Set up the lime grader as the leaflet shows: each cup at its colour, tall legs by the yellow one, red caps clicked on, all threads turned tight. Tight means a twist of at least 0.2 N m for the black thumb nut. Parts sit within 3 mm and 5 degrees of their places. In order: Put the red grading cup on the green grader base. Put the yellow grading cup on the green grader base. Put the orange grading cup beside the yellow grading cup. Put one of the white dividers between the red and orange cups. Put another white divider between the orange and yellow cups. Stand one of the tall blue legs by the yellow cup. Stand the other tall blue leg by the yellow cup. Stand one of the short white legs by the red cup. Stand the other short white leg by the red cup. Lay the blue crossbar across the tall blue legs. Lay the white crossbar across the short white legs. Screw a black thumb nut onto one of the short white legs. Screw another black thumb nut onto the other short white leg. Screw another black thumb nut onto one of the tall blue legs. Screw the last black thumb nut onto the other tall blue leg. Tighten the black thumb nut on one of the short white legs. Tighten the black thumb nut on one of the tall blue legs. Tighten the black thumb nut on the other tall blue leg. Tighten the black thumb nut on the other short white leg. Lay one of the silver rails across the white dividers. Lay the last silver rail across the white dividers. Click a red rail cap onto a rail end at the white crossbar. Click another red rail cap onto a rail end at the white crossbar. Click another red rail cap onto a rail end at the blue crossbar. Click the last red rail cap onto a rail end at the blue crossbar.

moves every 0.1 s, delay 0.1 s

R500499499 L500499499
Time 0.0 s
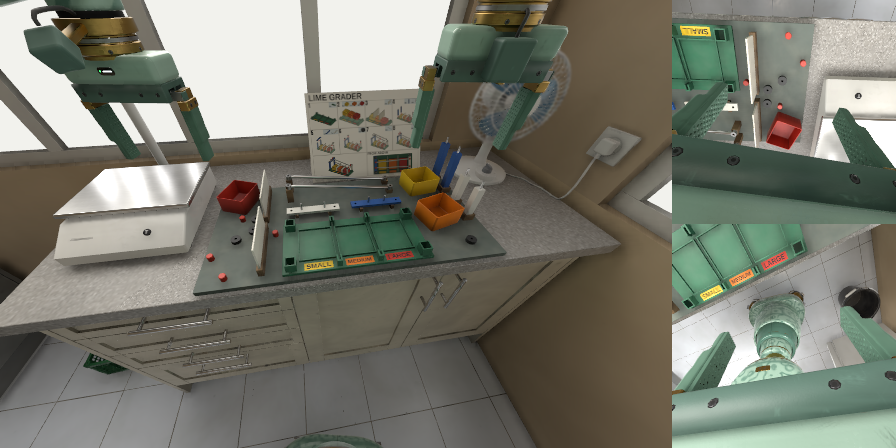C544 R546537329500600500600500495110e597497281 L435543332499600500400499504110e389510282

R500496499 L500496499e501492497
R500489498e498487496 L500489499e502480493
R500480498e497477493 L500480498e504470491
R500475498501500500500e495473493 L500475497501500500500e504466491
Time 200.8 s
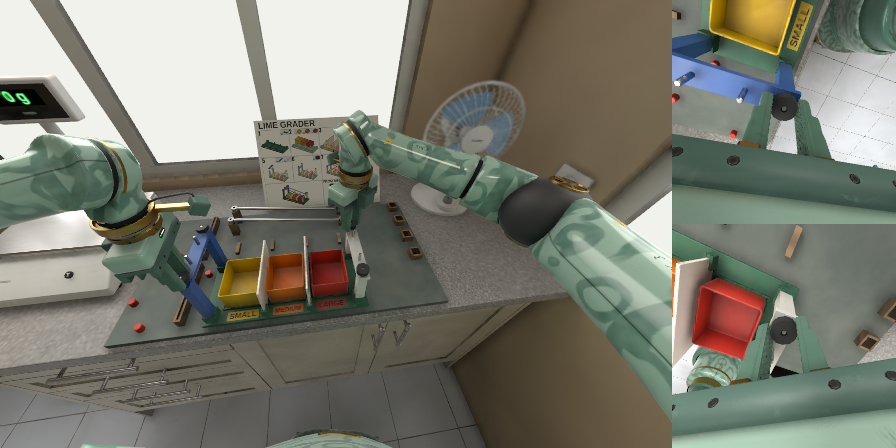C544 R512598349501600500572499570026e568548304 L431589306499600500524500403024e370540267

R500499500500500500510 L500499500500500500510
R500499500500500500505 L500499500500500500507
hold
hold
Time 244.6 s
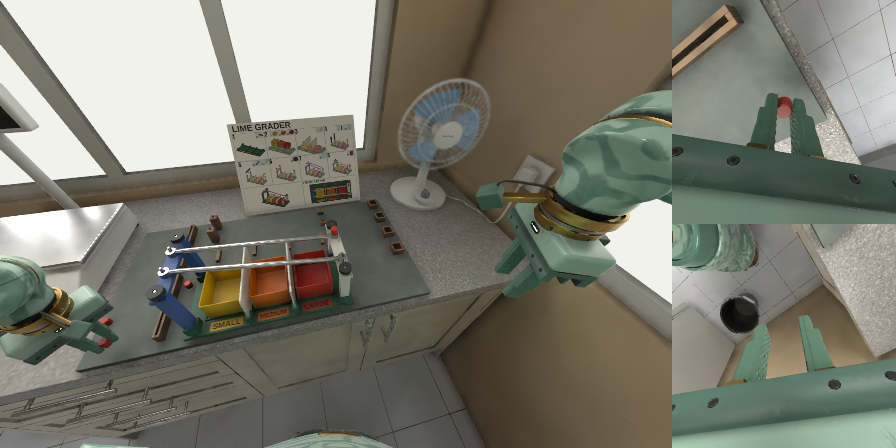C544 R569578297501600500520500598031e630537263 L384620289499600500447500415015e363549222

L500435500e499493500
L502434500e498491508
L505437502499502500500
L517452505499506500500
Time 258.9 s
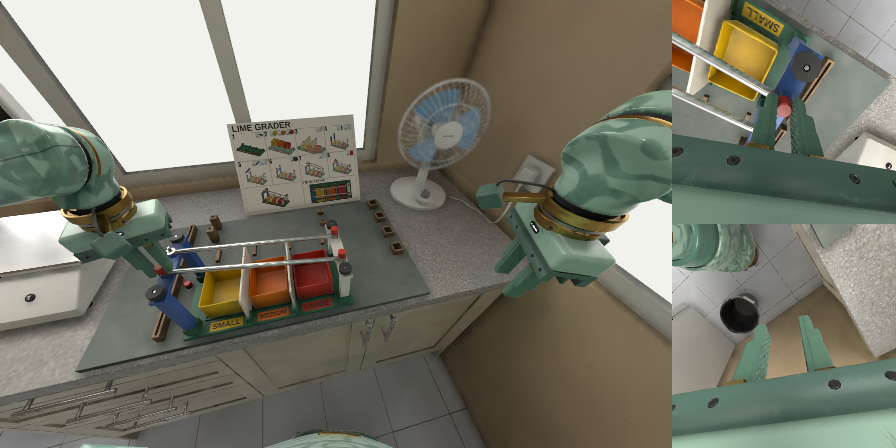C544 R569578297501600500520500598031e630537263 L421587309499600500412500453015e368533260

hold
hold
L499498500500500500503
L499490500
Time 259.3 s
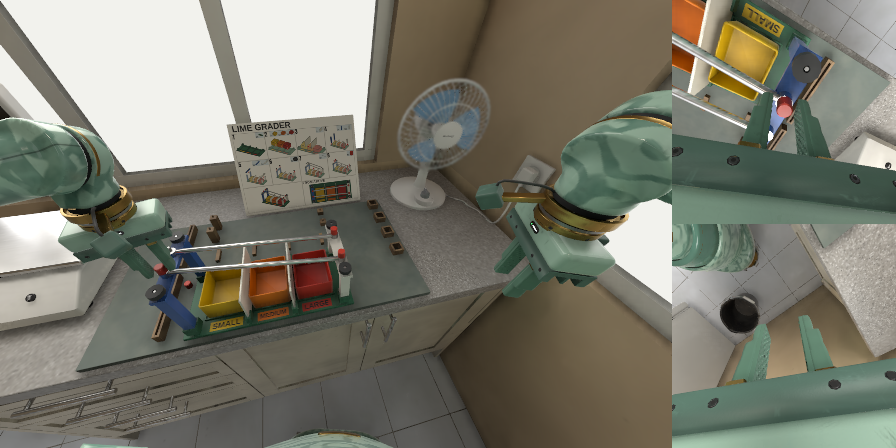C544 R569578297501600500520500598031e630537264 L421586309499600500412500453024e367533261

L499481500500502500500
L497477504500513499500
L493479509501527497500
L489488513502538495500
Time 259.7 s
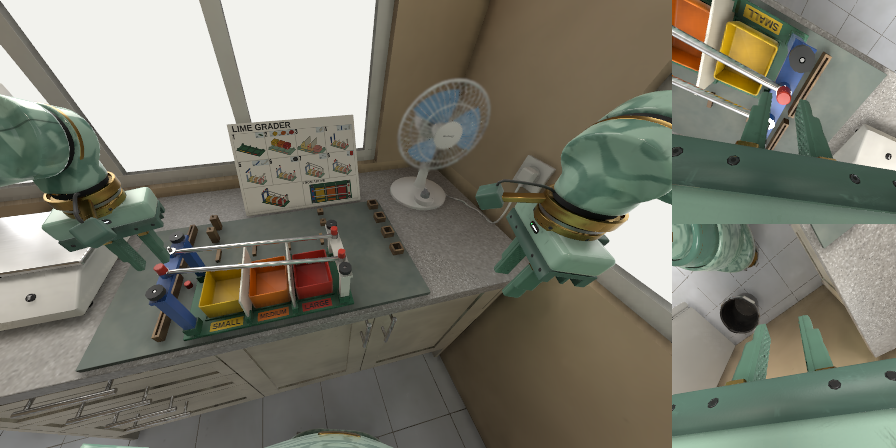C544 R569578297501600500520500598031e630537264 L420580310500600500408500460027e368532260

L487497515504545494500
L486502516505548495500
L486502516507548495500
L486502516508548495500
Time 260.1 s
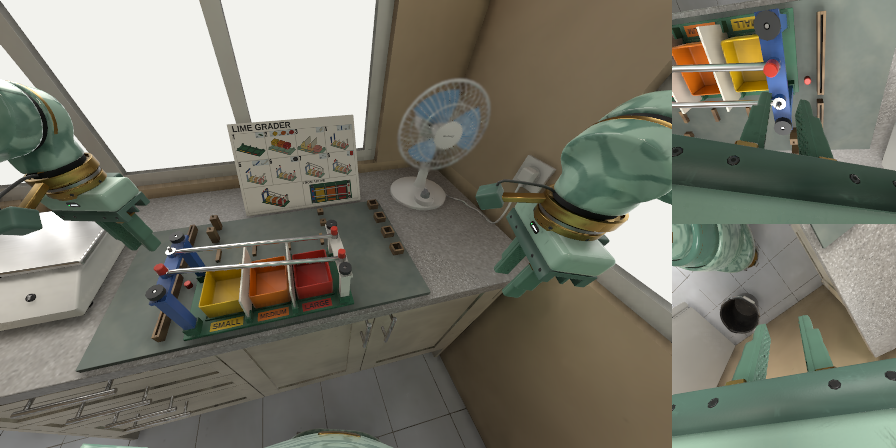C544 R569578297501600500520500598031e630537263 L415577316509600502403508521027e367534258

L486502515509548496500
L486506516510548496500
L487513515511546496500
L489529512510537497500
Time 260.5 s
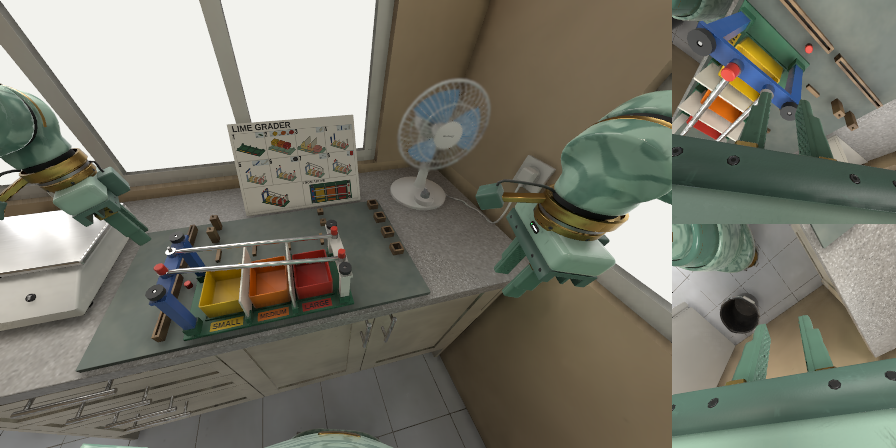C544 R569578297501600500520500598031e630537263 L409579323518598504440508580027e366537257

L492544508508526498500e498507497
L496557504505514499500
L499561501
L501562499
